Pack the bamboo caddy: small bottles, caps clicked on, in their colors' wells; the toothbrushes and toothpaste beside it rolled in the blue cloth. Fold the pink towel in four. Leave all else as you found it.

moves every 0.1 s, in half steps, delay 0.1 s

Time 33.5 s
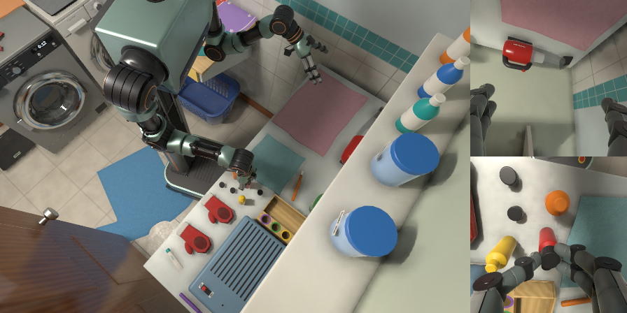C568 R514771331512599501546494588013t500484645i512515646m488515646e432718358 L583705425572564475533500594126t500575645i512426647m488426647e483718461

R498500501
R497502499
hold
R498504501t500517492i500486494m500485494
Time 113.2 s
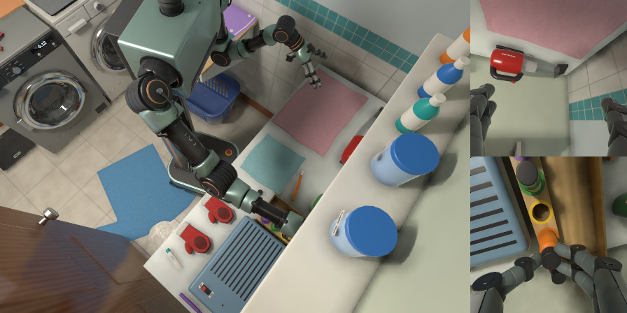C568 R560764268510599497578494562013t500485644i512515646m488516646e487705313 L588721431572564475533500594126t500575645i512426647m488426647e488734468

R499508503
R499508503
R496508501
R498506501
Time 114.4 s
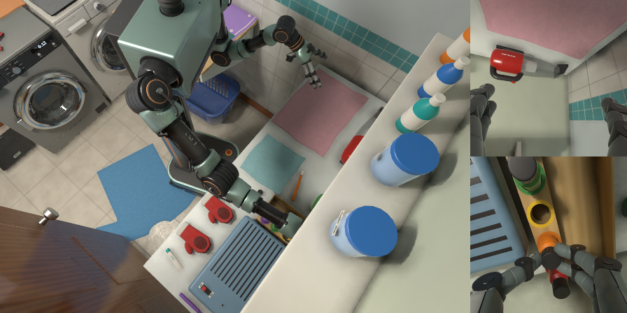C568 R560770268510599497578494562013t500485644i512515646m488516646e488704314 L588721432572564475533500594126t500575645i512426647m488426647e488734468

R498498501
R496498501
hold
R497498503
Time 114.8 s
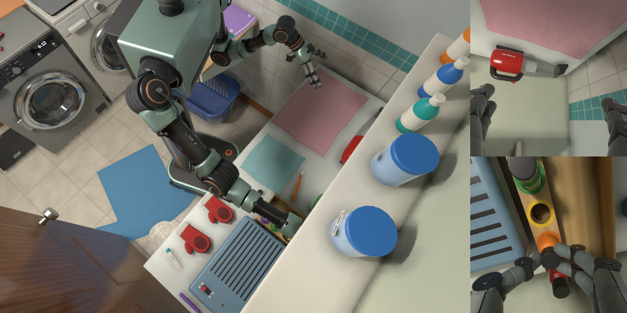C568 R560770268510599497578494562013t500485645i512514646m488516646e488704314 L588721432572564475533500594126t500575645i512426647m488426647e488734468

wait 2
Rt500513495i500490496m500488495
Rt500505499i500496499m500495499
Rt500499500i500501500m500501500
Rt500498500i500502500m500502500
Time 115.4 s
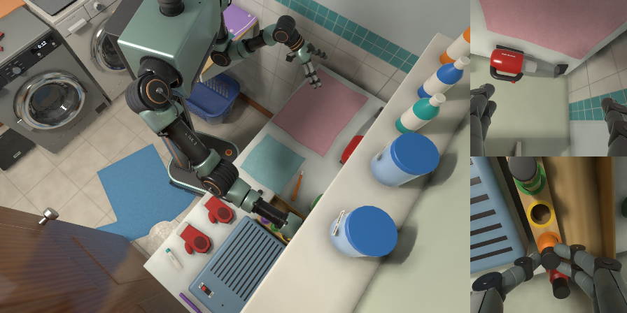C568 R560770268510599497578494562015t500483645i512515646m488516646e488704314 L588721432572564475533500594126t500575645i512426647m488426647e488734468

Rt500497500i500503500m500503500
Rt500496500i500504500m500504500
Rt500492500i500508500m500508500
Rt500494500m500506500
Rm500504500
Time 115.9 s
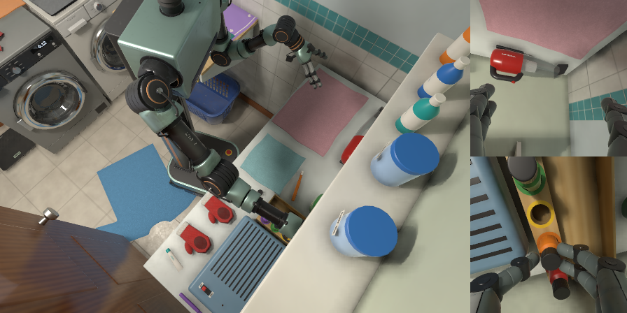C568 R560770268510599497578494562024t500479645i512519646m488521646e488704314 L588721431572564475533500594126t500575645i512426647m488426647e488734468

Ri500502501
hold
hold
R497474503498498501500
R494452506494496500500
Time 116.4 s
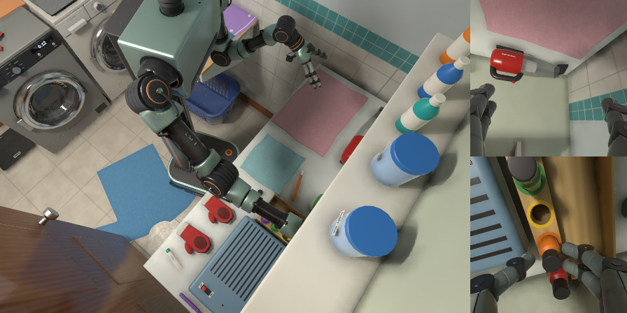C568 R560770268510599497578494562032t500475645i512524647m488525646e488704314 L588721432572564475533500594126t500575645i512426647m488426647e488734468

R488456513494494500500
R478474521496494499500
R463484532497492497500
R446492545497492497500
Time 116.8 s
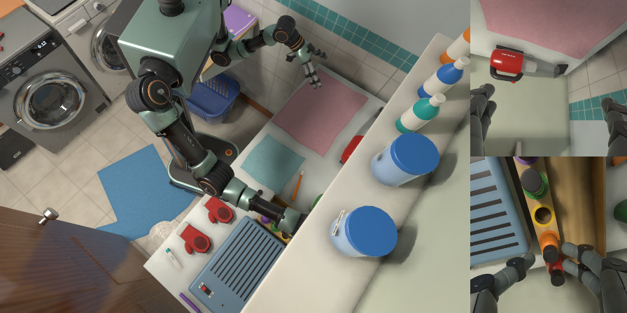C568 R558763271511599494576496565032t500475645i512524647m488525646e483709315 L588721432572564475533500594126t500575645i512426647m488426647e488734468

R429494557497492497500
R420494569496492495500
R415496573496490495500
R415498573497490497500
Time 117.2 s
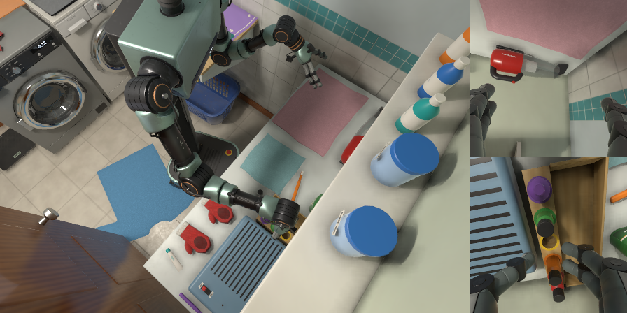C568 R545761282514599491571496570032t500475645i512524647m488525646e464721318 L588721431572564475533500594126t500575645i512426647m488426647e488734468

R420498569497492499500
R425498565500492500500
R427500564503492501500
R427502564503494501500
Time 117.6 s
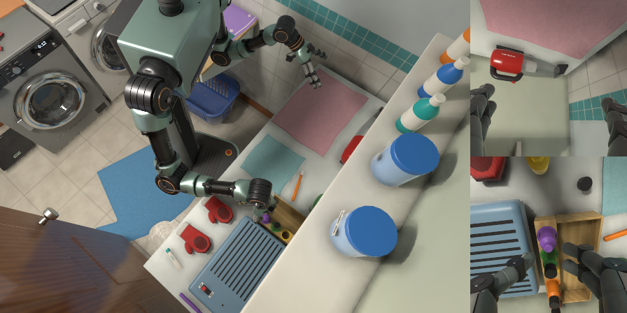C568 R527761297517598490566496575032t500475645i512524647m488525646e444726321 L588721432572564475533500594126t500575645i512426647m488426647e488734468

R428504566503494501500
R428504566503492503500
R433504562501492504500
R440506557501494504500
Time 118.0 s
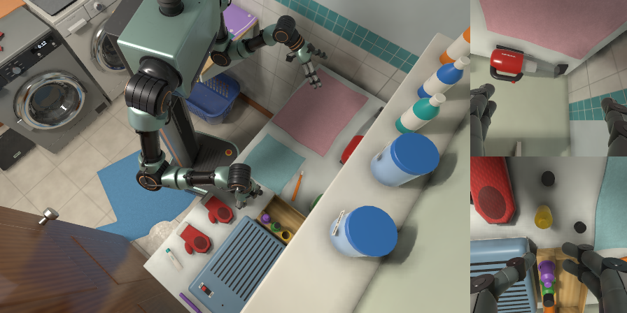C568 R512762311516598492562496578032t500475645i512524647m488525646e427726325 L588721431572564475533500594126t500575645i512426647m488426647e488734468

R448514550503494503500
R456522539503494503500
R468540528503494503500
R478556521503494503500
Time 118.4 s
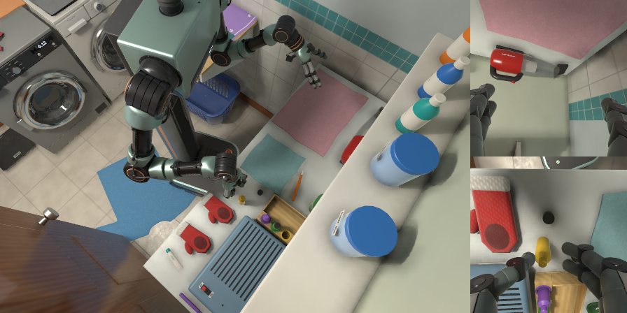C568 R501765321515599494559496581032t500475645i512524647m488525646e416726333 L588721432572564475533500594126t500575645i512426647m488426647e488734468

R486554514501496504500
R489542510501498502500
R496522506
hold
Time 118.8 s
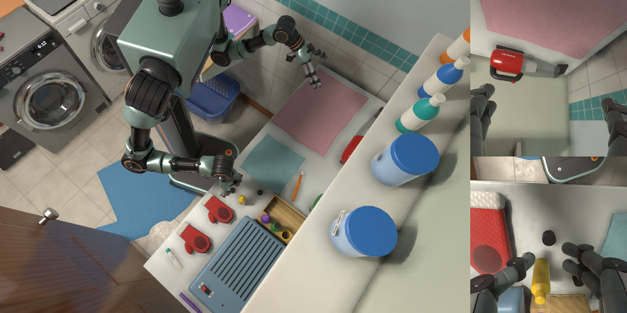C568 R497776324512599496556496583032t500475645i512524647m488525646e413727341 L588721432572564475533500594126t500575645i512426647m488426647e488734468

R498498501500500500500
hold
R498500501
R498508501
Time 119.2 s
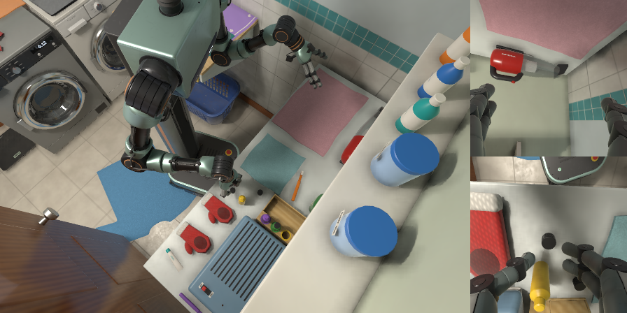C568 R497777325512599496556496583032t500475645i512524647m488525646e412727342 L588721432572564475533500594126t500575645i512426647m488426647e488734468

R498518501
R498528501
R498534501
R498530501
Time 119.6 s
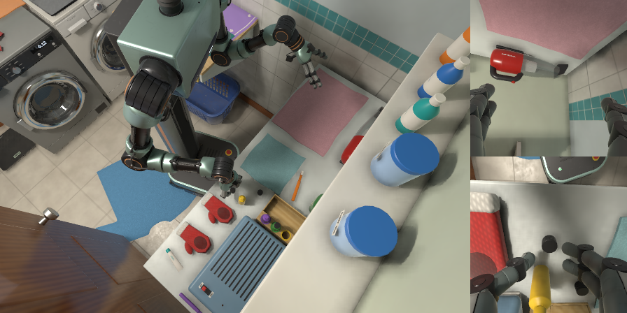C568 R497781325512599496556496583032t500475645i512524647m488525646e413728343 L588721432572564475533500594126t500575645i512426647m488426647e488734468

R498520501
R498508501500500500500
hold
R498498501
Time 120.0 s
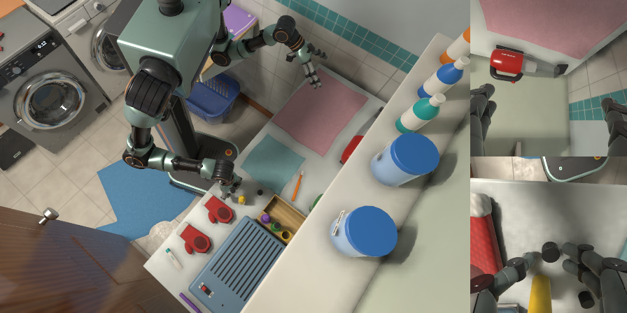C568 R497786324512599497556496583032t500475645i512524647m488525646e413728345 L588721432572564475533500594126t500575645i512426647m488426647e488734468

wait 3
R498500501
R498506501
R499510503
R499510503
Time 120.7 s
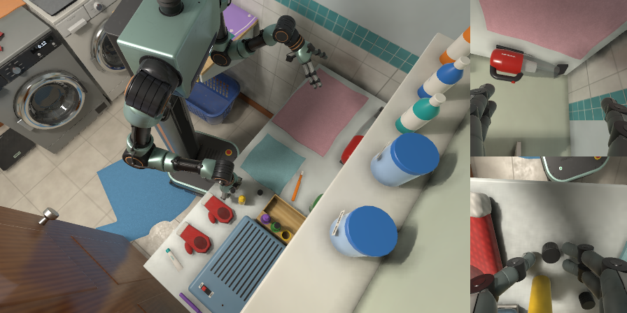C568 R497787324512599497556496583032t500475645i512524647m488525646e413728345 L588721432572564475533500594126t500575645i512426647m488426647e488734468

R499506503
hold
hold
hold
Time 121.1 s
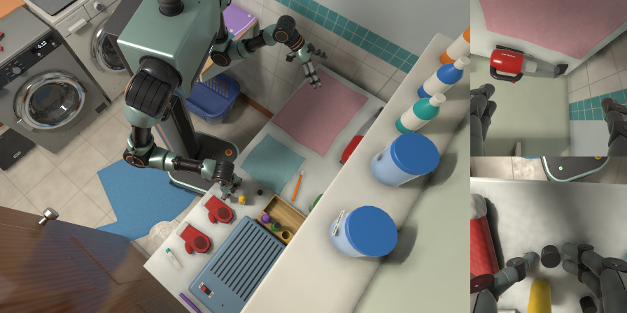C568 R497788325512599497556496583032t500475645i512524647m488525646e413728346 L588721432572564475533500594126t500575645i512426647m488426647e488734468

Rt500505500i500494500m500496501
hold
Rt500505500
Rt500505500i500494500m500494500
Rt500505500i500494500m500494500
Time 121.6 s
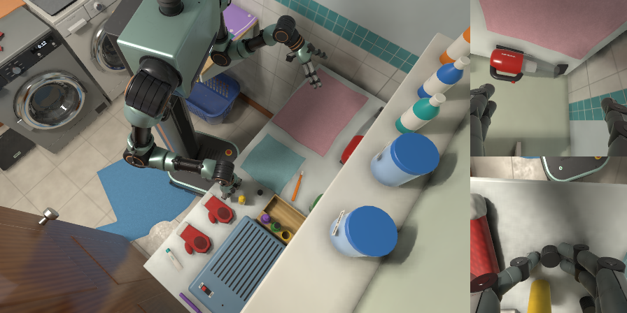C568 R497788325512599497556496583023t500480645i512519647m488521647e413728346 L588721432572564475533500594126t500575645i512426647m488426647e488734468

Rt500505500i500494500m500494500
Rt500499500i500499500m500494500
Rt500503499i500496499m500497499
Rt500511495i500491496m500492496
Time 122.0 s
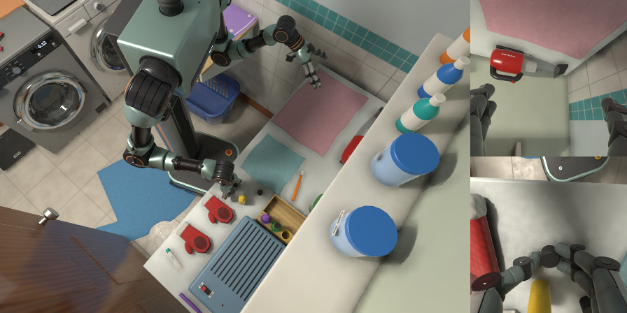C568 R498788325512599497556496583017t500481646i512516648m488516648e413728346 L588721432572564475533500594126t500575645i512426647m488426647e488734468

Rt500519492i500486494m500489495
Rt500515494i500489495m500491496
hold
Ri500489496
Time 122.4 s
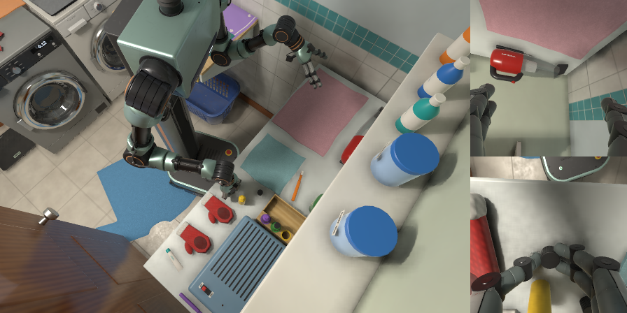C568 R497788325512599497556496583014t500483645i512515647m488515646e413728346 L588721432572564475533500594126t500575645i512426647m488426647e488734468

hold
hold
R498482501502500499500
R498462501503500501500
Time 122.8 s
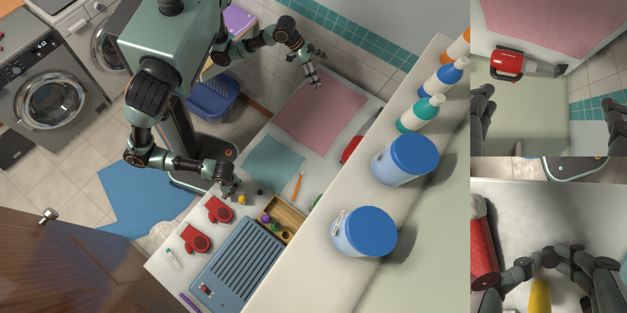C568 R497788325512599497556496583014t500483645i512515647m488515646e413728346 L588721432572564475533500594126t500575645i512426647m488426647e488734468

R498444501501500504500
R500434500501500504500
R504426494i500488496m500491497
R510422486503500501500t500516493i500487495m500489496
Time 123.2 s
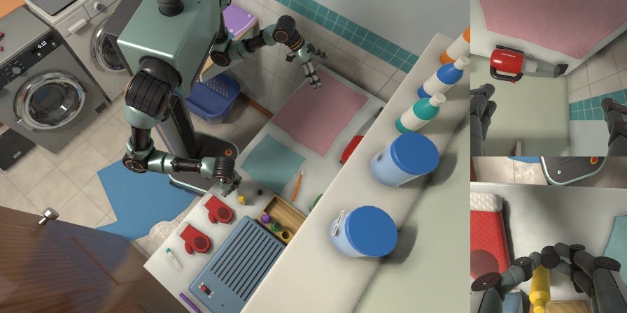C568 R498776324510599498556496583014t500483645i512515647m488515646e414728341 L588721432572564475533500594126t500575645i512426647m488426647e488734468

R520442474t500514495i500488496m500491497
R531470461t500516493i500487495m500489496
R535490456t500514494i500488495m500490496
R534498458t500513495i500489496m500491497
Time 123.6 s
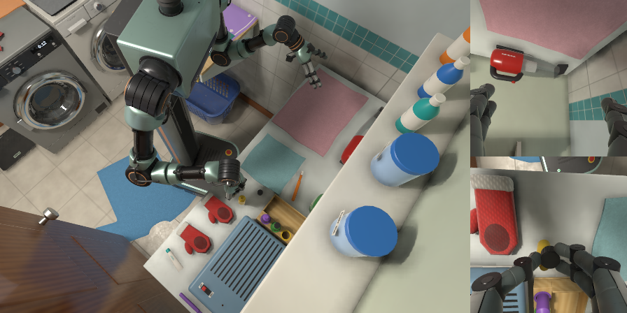C568 R503766318510599499556495582014t500484645i512515647m488515646e419726328 L588721431572564475533500594126t500575645i512426647m488426647e488734468

R522506473
R511512488
R501508497
hold
